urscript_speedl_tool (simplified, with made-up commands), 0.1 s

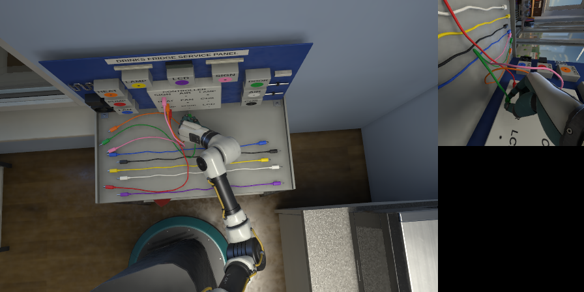R -100 1180 301, -9 64 76, -99 -2 -10, 1, tips 14 35 125, 16 58 127, 6 45 62, -10 43 56, -22 42 51. Base. Camera 1270, 0 98 18, 100 0 0

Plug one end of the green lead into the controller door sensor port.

speedl(in_tool([-0.008, -0.001, 0.008, 0.01, -0.09, -0.01]), a=5)
rq_move(255)
set_thumb([0.000, 0.000, 0.000])
set_index([0.000, 0.000, 0.000])
set_middle([0.000, 0.000, 0.000])
set_ring([0.000, 0.000, 0.000])
set_little([0.000, 0.000, 0.000])
set_base([0.000, 0.000, 0.00])
